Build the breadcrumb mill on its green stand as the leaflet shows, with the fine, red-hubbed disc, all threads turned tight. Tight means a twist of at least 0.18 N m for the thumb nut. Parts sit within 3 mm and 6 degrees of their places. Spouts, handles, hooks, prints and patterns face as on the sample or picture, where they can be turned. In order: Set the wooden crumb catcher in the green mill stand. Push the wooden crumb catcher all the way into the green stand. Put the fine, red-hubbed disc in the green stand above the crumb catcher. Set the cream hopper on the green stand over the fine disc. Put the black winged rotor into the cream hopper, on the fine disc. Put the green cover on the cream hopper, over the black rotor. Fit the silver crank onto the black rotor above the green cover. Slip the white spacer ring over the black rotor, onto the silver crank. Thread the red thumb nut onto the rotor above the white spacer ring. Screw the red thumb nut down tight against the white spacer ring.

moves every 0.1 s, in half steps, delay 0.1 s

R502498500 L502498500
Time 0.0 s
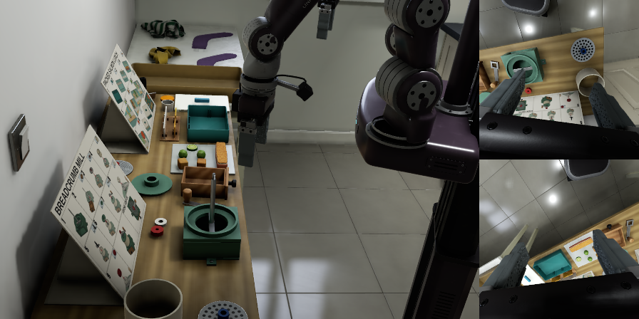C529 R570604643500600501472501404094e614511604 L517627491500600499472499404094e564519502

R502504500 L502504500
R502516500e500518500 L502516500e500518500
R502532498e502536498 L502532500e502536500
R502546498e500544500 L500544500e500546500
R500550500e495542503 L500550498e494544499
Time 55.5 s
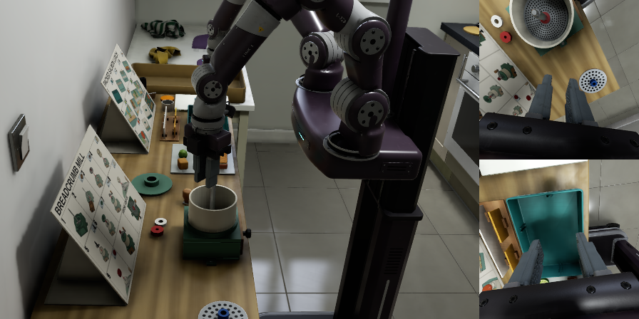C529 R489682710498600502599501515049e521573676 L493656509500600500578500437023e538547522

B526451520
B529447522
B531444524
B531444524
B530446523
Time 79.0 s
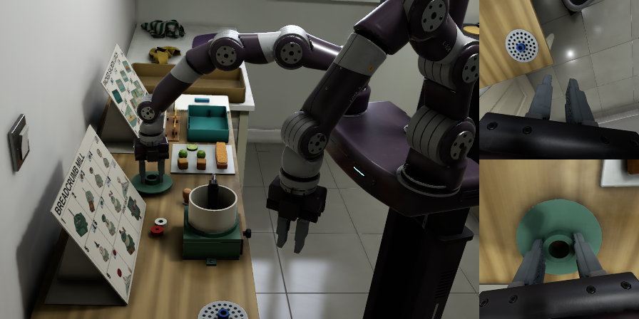C529 R449708596499600500597501524042e502606592 L536656455501600499591499458023e578547479

R516428473500504500500
R525430458
R532434445500504500500
R536434434
R540432427498504498500
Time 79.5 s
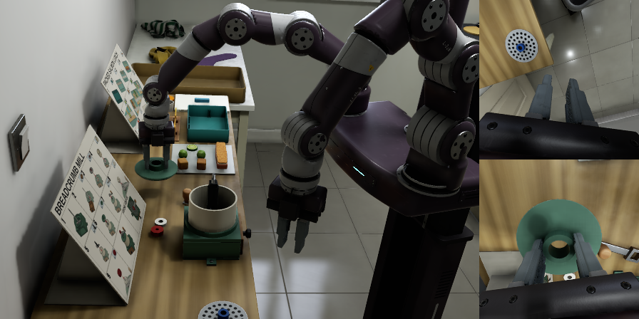C529 R455690586498600501598502520042e506587587 L536656455501600499591499458023e578547479

R544430423498504498500
R544430423500504500500
R546430426500504500500
R550432429498504498500
R555434430498504498500
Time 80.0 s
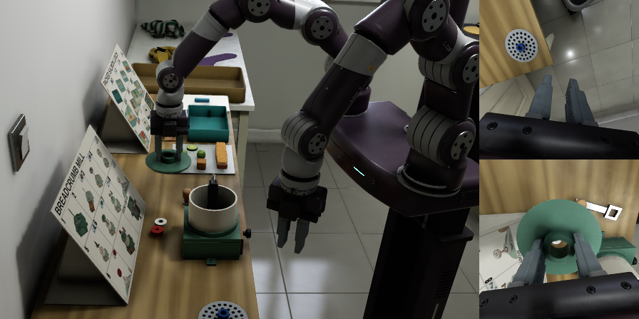C529 R466672566498600501599502517042e516569576 L536656455501600499591499458023e578547479

R557434432498504498500
R561434433498504500500
R563434433498504500500
R564436436500504498500
R562436437500504498500
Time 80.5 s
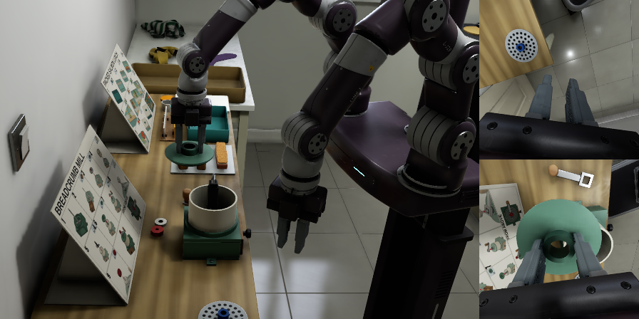C529 R482655548498600500599502513042e531555568 L536656455501600499591499458023e578547479

R557444442
R551454449498504498500
R539472461
R526492473498502500500
R518516483498502500500
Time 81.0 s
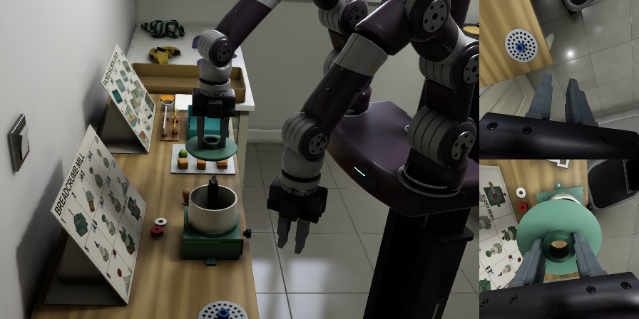C529 R495644534499600500599501510042e543547564 L537656455501600500591499458023e577547479

R512534490
R507558495500502500500
R504572499500504500500
R502564500
R502546502
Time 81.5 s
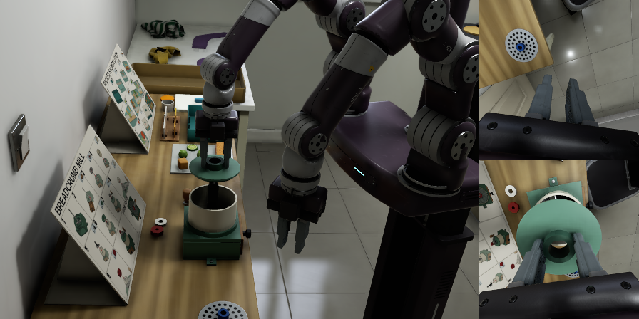C529 R497658532500600500600500508042e539552560 L536656455501600500591499458023e578547479

R502524502
hold
hold
hold
R502508502
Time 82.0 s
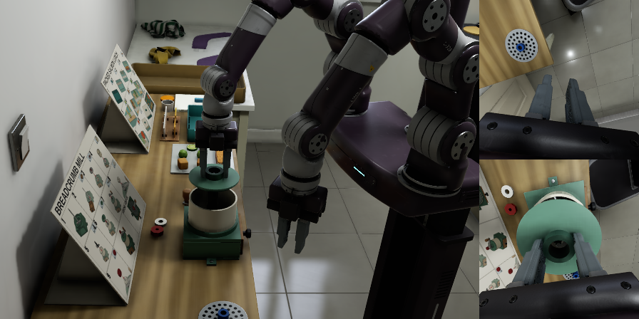C529 R497663532499600499600501507042e537555558 L537656455501600500591499458023e578547479

R501518504e485506493 Le498502500
R501526504
R501528504
R502518502
hold
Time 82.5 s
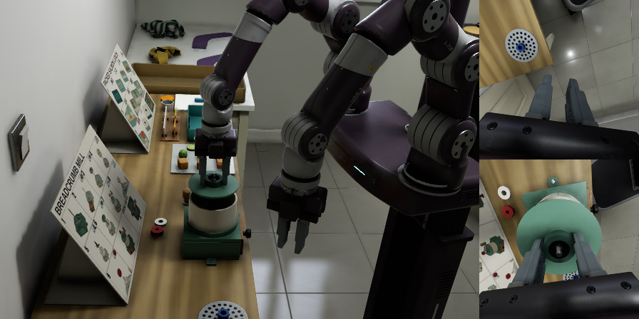C529 R496669532500600499600500508042e534558557 L536656455501600500591499458023e578547479

hold
hold
hold
hold
R500500502
hold
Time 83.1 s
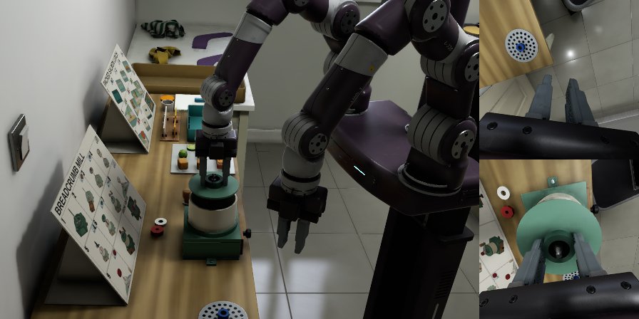C529 R497669532499600499600501508042e533558556 L536656455501600500591499458023e578547479

R502498502
hold
hold
R502508502500500502500
R504518503497500505500
R504522501497500505500
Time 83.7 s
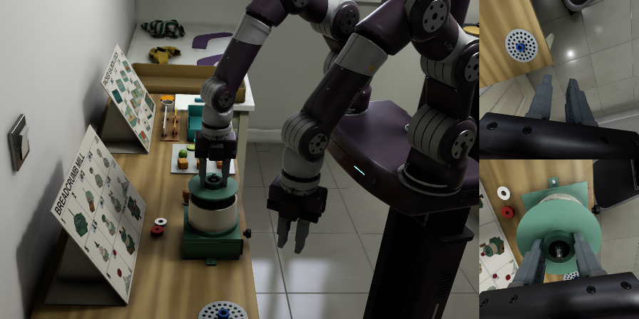C529 R496671533498600499600502508042e533559556 L537656455501600500591499458023e578547479

R502520500497500505500
R502516502
R502510502
R502508500
R502506500
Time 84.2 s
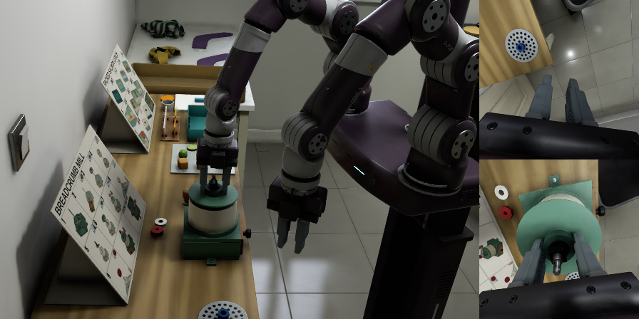C529 R496676533495600497600505507042e532561555 L536656455501600500591499458023e578547479

R502506502503500496500
R502506502504500493500
hold
R500500500500500498500
hold
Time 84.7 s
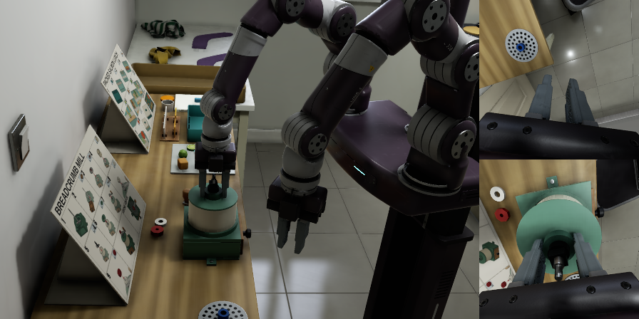C529 R496678532499600499600501508042e530563554 L536656455501600500591499458023e578547479

hold
R504500503500500500517
hold
hold
hold
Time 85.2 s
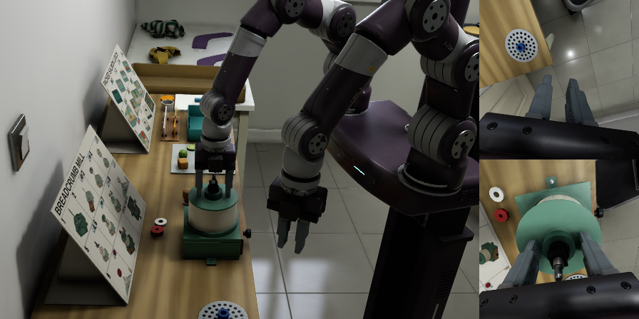C529 R497678533500600499600500508059e530564554 L536656455501600500591499458023e578547479

R502494502
R502474502500502502500
R502448502500506502500
R502424500500508500500
R502412502500508500500
R499420504500508500500
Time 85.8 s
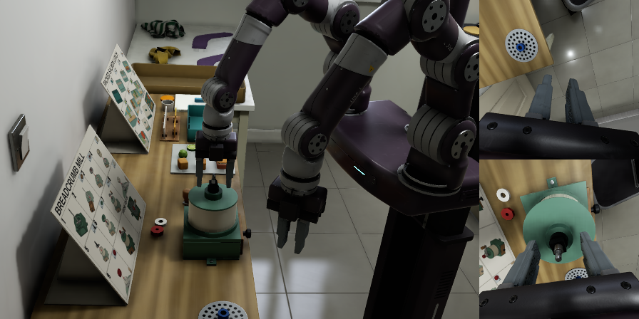C529 R497668533499600499600501504059e534557557 L536656455501600500591499458023e578547479

R496440509500508498500
R495464515502508498500
R491486523502508500497
R487512534500508500500
R482532547500508500500
